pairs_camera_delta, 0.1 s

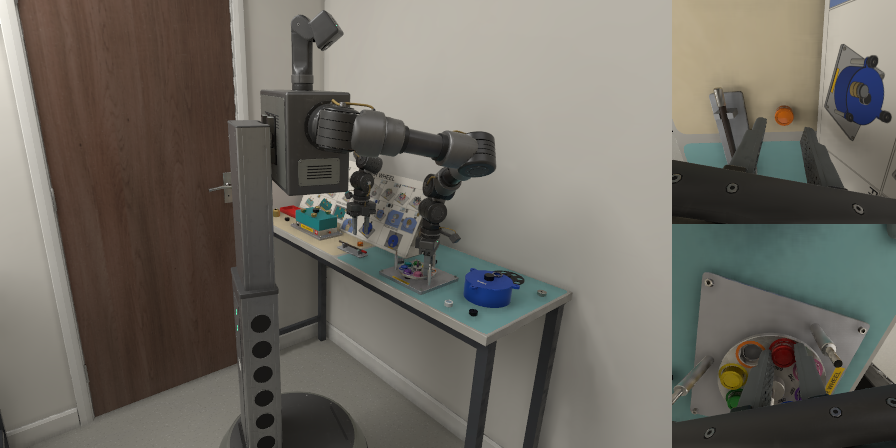R 306 155 1481, -1 95 30, -39 27 -88, 24. L 100 29 1806, -1 95 30, 93 -10 36, 39. Base. Camera 639, 1 -95 -30

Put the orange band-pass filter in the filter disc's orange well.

R: position x=+0 y=+0 z=+0 grip=-10 | L: position x=+0 y=+3 z=+0 | base forward=+0 left=+0 turn_left=+0.0
